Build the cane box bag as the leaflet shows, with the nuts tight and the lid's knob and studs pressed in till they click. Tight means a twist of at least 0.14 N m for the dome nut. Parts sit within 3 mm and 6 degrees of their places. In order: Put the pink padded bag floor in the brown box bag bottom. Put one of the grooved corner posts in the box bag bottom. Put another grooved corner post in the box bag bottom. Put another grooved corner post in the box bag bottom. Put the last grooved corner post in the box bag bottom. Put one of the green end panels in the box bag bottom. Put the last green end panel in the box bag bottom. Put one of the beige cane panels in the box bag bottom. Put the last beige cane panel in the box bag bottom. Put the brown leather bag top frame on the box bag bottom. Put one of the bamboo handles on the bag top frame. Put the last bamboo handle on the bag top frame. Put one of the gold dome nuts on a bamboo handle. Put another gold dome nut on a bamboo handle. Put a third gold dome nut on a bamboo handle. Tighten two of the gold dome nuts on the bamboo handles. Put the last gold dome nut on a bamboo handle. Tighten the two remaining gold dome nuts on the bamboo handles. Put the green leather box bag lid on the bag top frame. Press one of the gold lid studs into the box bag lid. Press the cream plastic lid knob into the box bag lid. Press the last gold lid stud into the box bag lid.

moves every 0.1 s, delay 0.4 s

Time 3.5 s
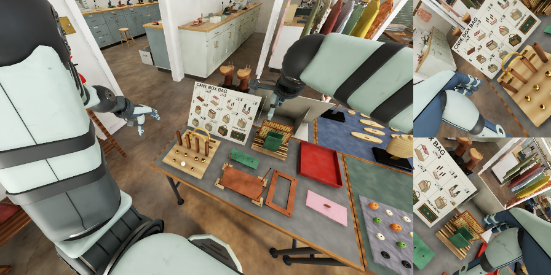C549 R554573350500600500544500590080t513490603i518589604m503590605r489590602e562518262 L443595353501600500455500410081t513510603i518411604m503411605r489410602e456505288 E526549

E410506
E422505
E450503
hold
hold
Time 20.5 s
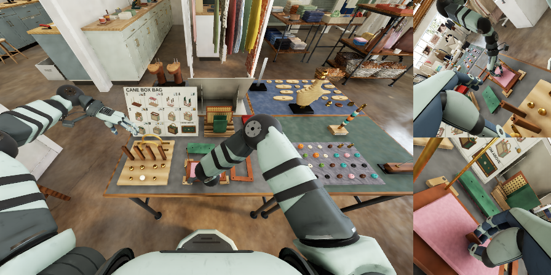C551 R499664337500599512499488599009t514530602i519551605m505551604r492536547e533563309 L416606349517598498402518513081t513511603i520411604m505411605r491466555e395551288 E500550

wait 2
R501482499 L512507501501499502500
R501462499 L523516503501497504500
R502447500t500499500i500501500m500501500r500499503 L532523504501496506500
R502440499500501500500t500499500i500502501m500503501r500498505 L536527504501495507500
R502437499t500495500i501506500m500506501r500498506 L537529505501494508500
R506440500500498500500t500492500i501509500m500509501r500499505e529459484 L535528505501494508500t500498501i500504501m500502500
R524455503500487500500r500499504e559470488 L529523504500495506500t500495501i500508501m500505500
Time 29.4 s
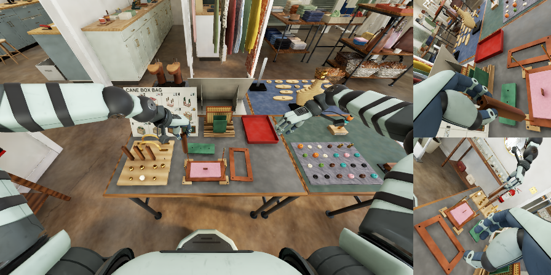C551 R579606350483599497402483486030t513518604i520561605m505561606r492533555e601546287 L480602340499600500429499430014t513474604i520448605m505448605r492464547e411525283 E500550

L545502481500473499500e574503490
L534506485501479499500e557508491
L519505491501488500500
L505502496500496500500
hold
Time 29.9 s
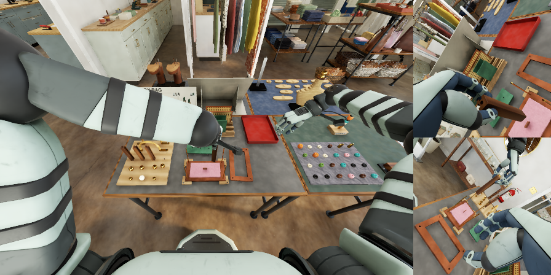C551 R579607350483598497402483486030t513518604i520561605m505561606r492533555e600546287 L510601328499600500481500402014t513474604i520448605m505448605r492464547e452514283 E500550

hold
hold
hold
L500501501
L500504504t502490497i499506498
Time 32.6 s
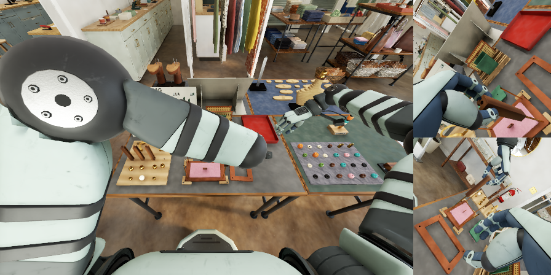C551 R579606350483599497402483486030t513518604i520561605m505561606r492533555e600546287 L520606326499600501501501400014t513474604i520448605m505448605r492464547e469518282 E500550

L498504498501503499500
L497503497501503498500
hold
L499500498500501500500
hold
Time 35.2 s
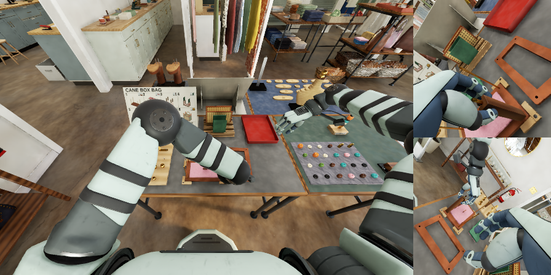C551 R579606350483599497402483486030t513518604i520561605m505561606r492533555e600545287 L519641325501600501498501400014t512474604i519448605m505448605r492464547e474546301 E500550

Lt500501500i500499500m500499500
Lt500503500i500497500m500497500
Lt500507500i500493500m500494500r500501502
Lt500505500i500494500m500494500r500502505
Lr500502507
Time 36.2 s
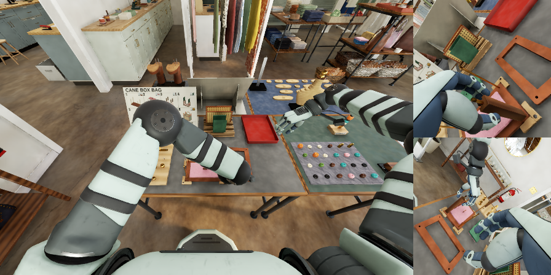C551 R579606350483599497402483486030t513518604i520561605m505561606r492533555e600545287 L519641325501600501499501400029t512481604i520440605m505440605r492466552e475547301 E500550

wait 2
L499481499
L496463499t501502500i500498500m500498500
L483459503
L468464508500499500500i500498500
L453478513t500501500e452485505
L443493516e444495508
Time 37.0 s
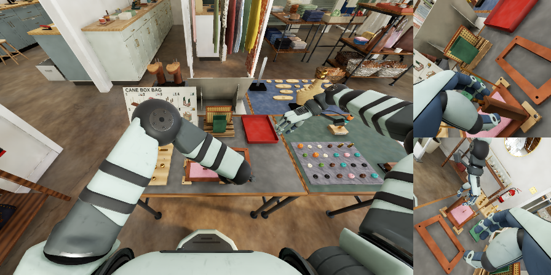C551 R579606350483599497402483486030t513518604i520561605m505561606r492533555e600545287 L519638325501600501499501400030t512482604i520440605m505439605r492466555e474544300 E500550

L439500517e441500505
L439500516e440502500
L440499516e438505495
L439500516500500501500e437508489
L439501516499499501500e438511484
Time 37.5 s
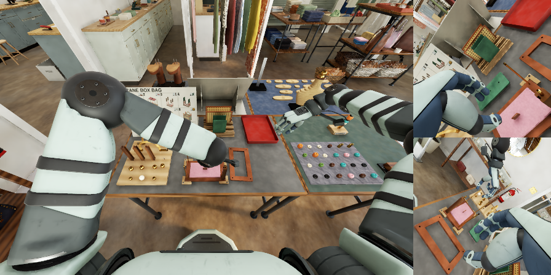C551 R579606350483599497402483486030t513518604i520561605m505561606r492533555e600546287 L500624331501600501500501400033t513484604i520438605m505438605r492466555e451533301 E500550

L439501516e441514480
L439503517e445517476
L439505517e451520474
L439505517e457521473
L441504516e466519475
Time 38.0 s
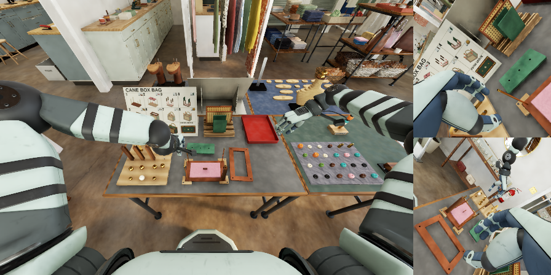C551 R579606350483599497402483486030t513518604i520561605m505561606r492533555e601545287 L468624341500600501500501400034t513484604i520437605m505437605r492466555e417536296 E500550

L450504513500500500500e476515480
L463503509e486512488
L480501505e494506495
Le500502501
hold
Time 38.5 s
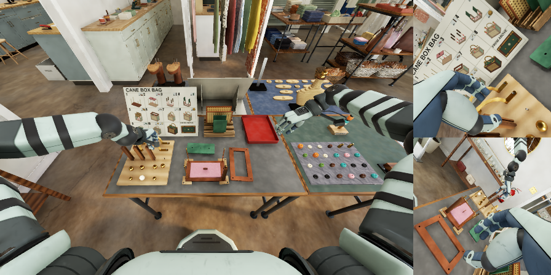C551 R579606350483599497402483486030t513518604i520561605m505561606r492533555e601546287 L435627351500600501501501400034t513484604i520437605m505437605r492466555e392546282 E500550

hold
hold
hold
hold
L501499499
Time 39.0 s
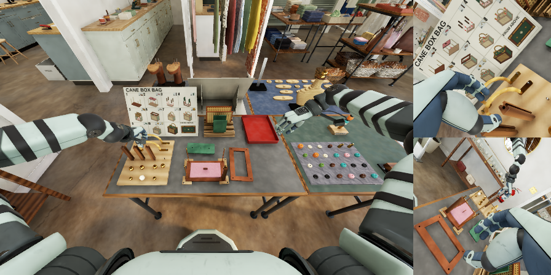C551 R579606350483599497402483486030t513518604i520561605m505561606r492533555e601546287 L425627354501600501501501400034t513484604i520437605m505437605r492466555e387549278 E500550

hold
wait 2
L500512499t500498500i500501500m500501500
L500524499t500494499i500503499m500503499r500500499
L500526499t500499500i500501500m500501500r499500500
L500522499t500495499i500503499m500503499r500500499
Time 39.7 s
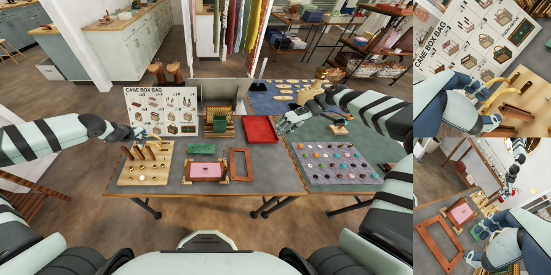C551 R579606350483599497402483486030t513518604i520561605m505561606r492533555e601546287 L425627354500600501500501400034t513484604i520437605m505437605r492466555e387549278 E500550

L499517499t500502500i500500501m500500501r500500501
L499513499
L500506499
Lt500501501
L501499499500500500500
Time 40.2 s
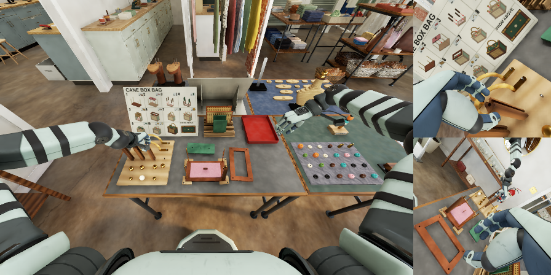C551 R579606350483599497402483486030t513518604i520561605m505561606r492533555e601546287 L425638354501600501501501400029t513480604i520439605m505439605r491466555e388553281 E500550

Li500504499m500503499
Lt500496500i500507499m500506499
Lt500494500i500506500
Li500504500m500505500
Lt500495500i500504500m500505500
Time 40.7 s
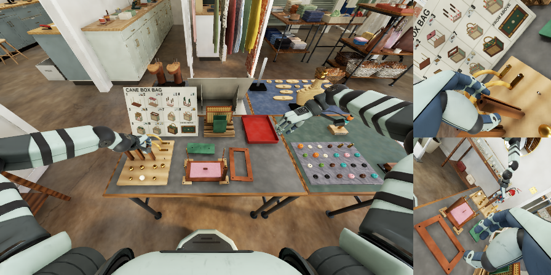C551 R579606350483599497402483486030t513518604i520561605m505561606r492533555e601546287 L425641354500600500501500400030t513482605i520439606m505439606r492466556e388555282 E500550

Lt500495500i500505500
Lt500495500m500504500
Lt500496498i500501499m500501499r500500499
Lt501491497i499502498m500503498r500500498
Lt501488496i499504498m500504498r500500497
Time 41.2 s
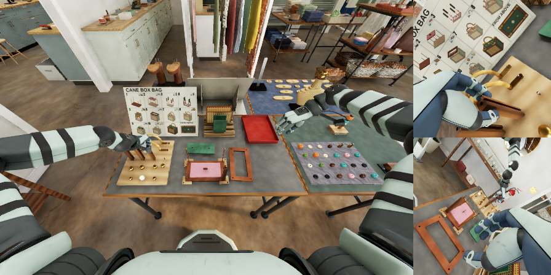C551 R579606350483599497402483486030t513518604i520561605m505561606r492533555e601546287 L425641354500600500501500400017t513476605i520446605m505446605r492466556e388555282 E500550

hold
Li499506499m499505498r500500498
Lr500500498
Lr500500498
hold
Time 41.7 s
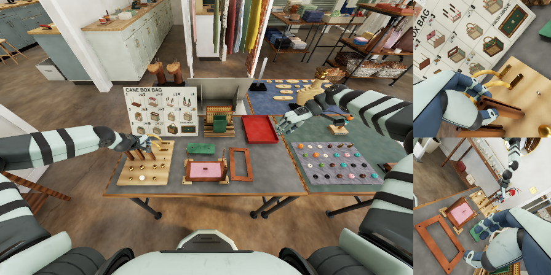C551 R579606350483599497402483486030t513518604i520561605m505561606r492533555e601546287 L425641354500600500501500400014t513474604i520447605m506448605r492466554e388555282 E500550

L499497499r500500498
L499484499
L502469498
L510459493t500490497r500499498e502483494
L521457487e506480496
L532464481e513477502
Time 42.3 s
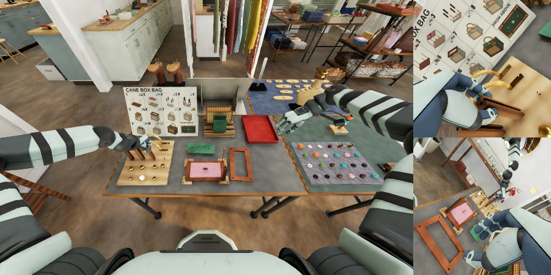C551 R579606350483599497402483486030t513518604i520561605m505561606r492533555e601546287 L425641354500600500501500400014t513474604i520448605m505448605r492466551e388555282 E500550

L540472477e518476507
L543476475r500499499
L544476474
L544476474499501500500
L544476473
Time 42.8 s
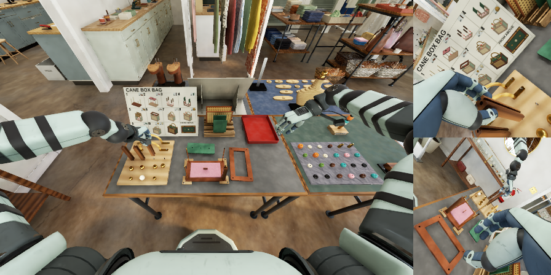C551 R579606350483599497402483486030t513518604i520561605m505561606r492533555e601546287 L434622349501600501501501400014t513474604i520448605m505448605r492465548e390545279 E500550

L544477473
L543479474
L535487479e533483503
L526496484e525491505
L513500491e514496504
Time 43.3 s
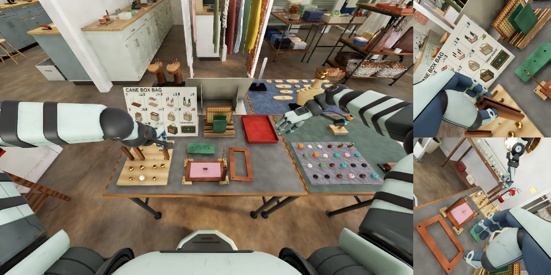C551 R579606350483599497402483486030t513518604i520561605m505561606r492533555e601546287 L458609335500600500500500400014t512474604i519448605m505448605r492464547e406529283 E500550

L503500496e504500502
Le500501502
L498499499
hold
hold
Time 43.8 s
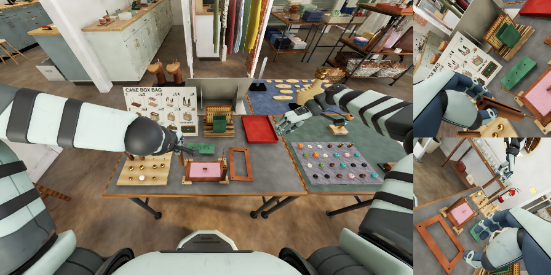C551 R579606350483598497402483486030t513518604i520561605m505561606r492533555e600546287 L474603325500600499500499400014t512474604i519448605m505448605r492464547e421519284 E500550

L502502500
L503504501
L502505501
L500505499
hold
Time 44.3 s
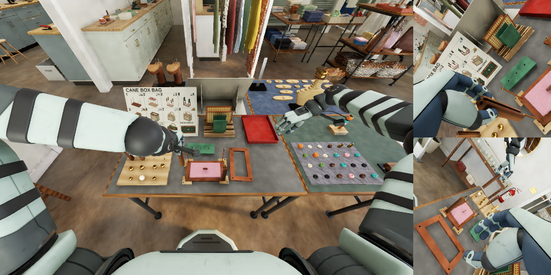C551 R579606350483599497402483486030t513518604i520561605m505561606r492533555e601546287 L474603325500600499500499400014t512474604i519448605m505448605r492464547e421519284 E500550

hold
L499499499
hold
hold
hold
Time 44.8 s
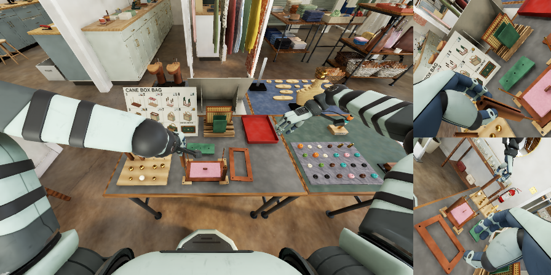C551 R579607350483599497402483486030t513518604i520561605m505561606r492533555e600546287 L475606326500600499500499400014t512474604i519448605m505448605r492464547e423520286 E500550

hold
hold
hold
L498500499
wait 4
L499501498
L499502498
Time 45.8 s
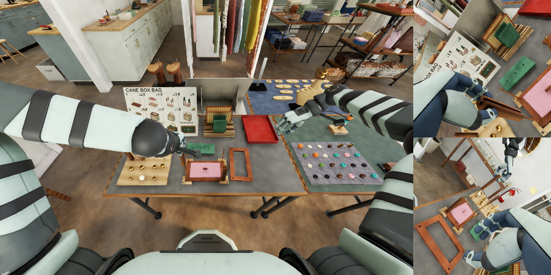C551 R579606350483599497402483486030t513518604i520561605m505561606r492533555e601546287 L475606326500600499500499400014t512474604i519448605m505448605r492464547e423520286 E500550

L499503499
L499504499
L499504499
L498504498501501499500
L497504497502501498500
L497504497501501498500
L498502498i499507498
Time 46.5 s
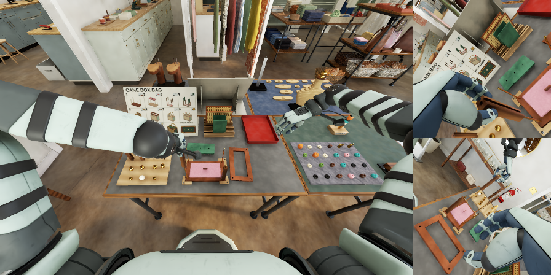C551 R579606350483599497402483486030t513518604i520561605m505561606r492533555e600546287 L475607326500600499500499400014t512474604i519448605m505448605r492464547e424521286 E500550

hold
hold
L499517499
L499535499
L499542499
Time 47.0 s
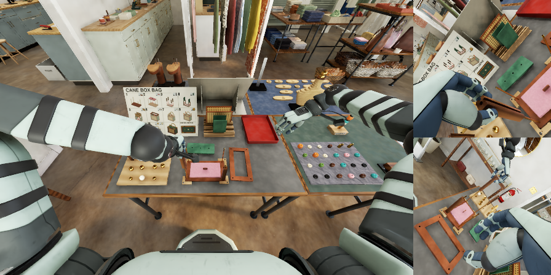C551 R579606350483599497402483486030t513518604i520561605m505561606r492533555e601546287 L475610325502600501498501400014t512474604i519448605m505448605r492464547e422522287 E500550

L499542499e512529526
L499541499
L499538498
L499531498
L500523498
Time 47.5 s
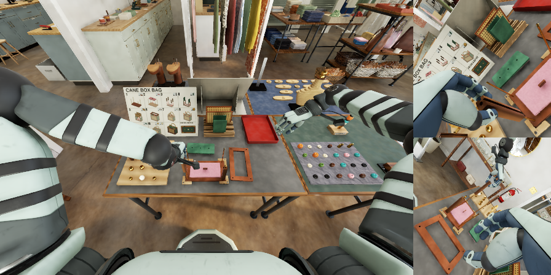C551 R579606350483599497402483486030t513518604i520561605m505561606r492533555e600546287 L475622326502600500498500400014t512474604i519448605m505448605r492464547e426528295 E500550

L500512499
hold
hold
hold
hold
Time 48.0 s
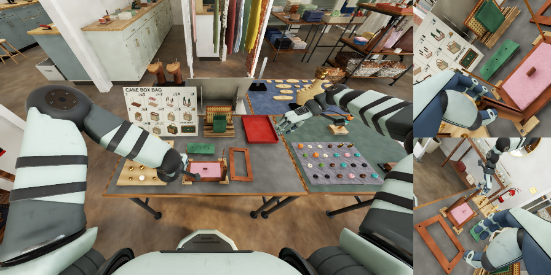C551 R579606350483599497402483486030t513518604i520561605m505561606r492533555e600545287 L475641325502600500499500400014t512474604i519448605m505448605r492464547e432542305 E500550

L499500499501499500500
L499500499501497500500t501493498i500505498m500503499
L499500498500497500500t500498500i500502500m500501500
Lt500501500i500499500m500499500
L499499499
Li500499500m500499500
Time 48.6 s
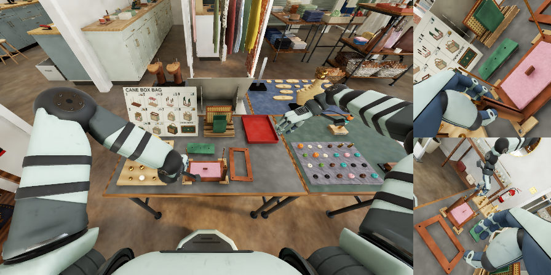C551 R579606350483599497402483486030t513518604i520561605m505561606r492533555e601545287 L475642325502600501499501400014t512474604i519448605m505448605r492464547e433543305 E500550

Lt500501500i500499500m500499500
Lt500503500i500497500m500497500
Lt501507500i500493500m500494500r500501502
Lt501505500i500493500r500501504
Lr500502505
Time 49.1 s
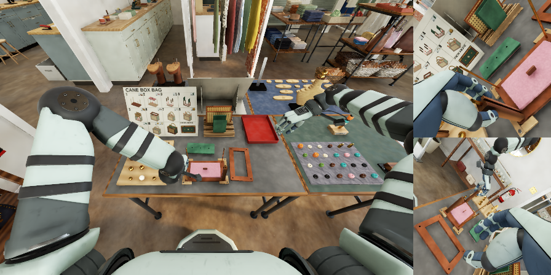C551 R579606350483599497402483486030t513518604i520561605m505561606r492533555e601545287 L475642325502600501502501400017t512476604i520447606m505446605r492464547e435542305 E500550

Lm500498500r500501505
Lr500501504
Lr500500503
hold
hold
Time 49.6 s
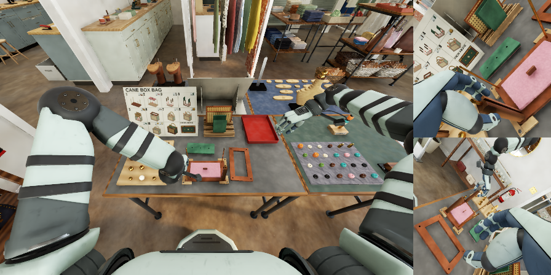C551 R579606350483599497402483486030t513518604i520561605m505561606r492533555e600545287 L475642325502600501502501400029t512482604i520440606m505440605r492466552e435542305 E500550

hold
L499481499
L498464500500499500500t500502500i500498500m500498500e486475485
L489459502500493500500
L478464507500485500500
L466478514500477500500
L456494519499470500500
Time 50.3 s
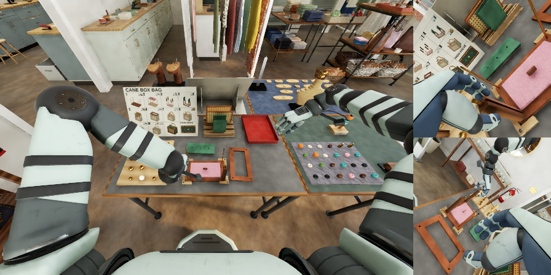C551 R579606350483599497402483486030t513518604i520561605m505561606r492533555e600545287 L475639325502600501502501400030t512482604i520439606m505439605r492466555e434540304 E500550

L452502521499467500500e498498498
L451503521500467500500e501500500
L452503519500468501500e499505503
L451503519500467501500e503505504
L452503519500467501500e506506506
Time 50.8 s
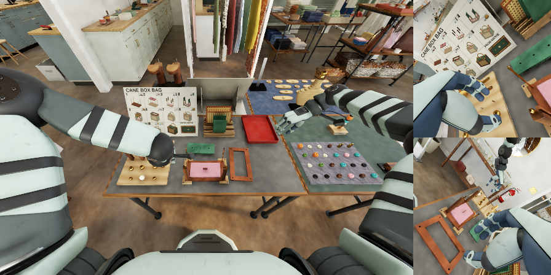C551 R579606350483599497402483486030t513518604i520561605m505561606r492533555e600546287 L461624332502600501535500406034t512484604i520437606m505438605r492466555e426530296 E500550

L453502520500468500500e509507508
L452503520499468500500e507512511
L453502519499468500500e505519514
L459503516500472501500e509520515
L467502513500478501500e511518513
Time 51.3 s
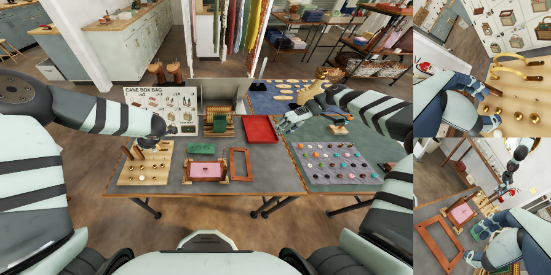C551 R579606350483599497402483486030t513518604i520561605m505561606r492533555e601545287 L435626343501600501584500445034t512484604i520437606m505438605r492466555e427531297 E500550

L482500507501487500500e508512508
L494499501
hold
hold
L498512498t500498500i500502500m500502500
